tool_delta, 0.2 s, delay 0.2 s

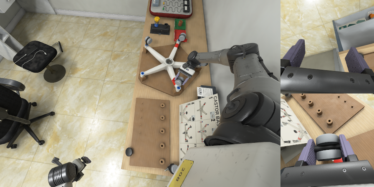R 270 769 435, -50 58 -65, -79 0 61, 51. L -317 786 -87, 0 100 0, 62 0 79, 94. Base. Head -52 66. Camera 953, 0 91 41, 100 0 0

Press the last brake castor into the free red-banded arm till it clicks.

R487500510500500500490 L500500500 B500500500
